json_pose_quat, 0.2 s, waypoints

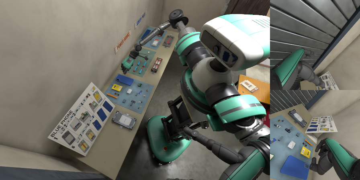R 390 -389 172, 27 -9 -96, 65 75 11, 11, tips 17 28 106, 17 65 107, 6 43 74, -10 40 66, -22 39 59. L 332 321 686, 73 -55 -40, -61 -79 -4, 96, tips 15 12 123, 21 -106 124, 4 -106 125, -13 -107 122, -28 -104 102. Base. Camera 431 342 1000, -8 -55 -83, -98 17 -2
{"right": {"position": [0.390, -0.389, 0.172], "rotation": [0.141, 0.353, 0.925, 0.006], "gripper": 0.011, "thumb": [0.017, 0.028, 0.106], "index": [0.017, 0.065, 0.107], "middle": [0.006, 0.043, 0.074], "ring": [-0.010, 0.040, 0.066], "little": [-0.022, 0.039, 0.059]}, "left": {"position": [0.332, 0.321, 0.686], "rotation": [0.164, 0.789, -0.282, 0.521], "gripper": 0.096, "thumb": [0.015, 0.012, 0.123], "index": [0.021, -0.106, 0.124], "middle": [0.004, -0.106, 0.125], "ring": [-0.013, -0.107, 0.122], "little": [-0.028, -0.104, 0.102]}, "base": [0.000, 0.000, 0.000]}

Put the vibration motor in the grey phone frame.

{"right": {"position": [0.382, -0.391, 0.166], "rotation": [0.110, 0.374, 0.921, 0.017], "middle": [0.006, 0.043, 0.075], "ring": [-0.010, 0.040, 0.067]}}
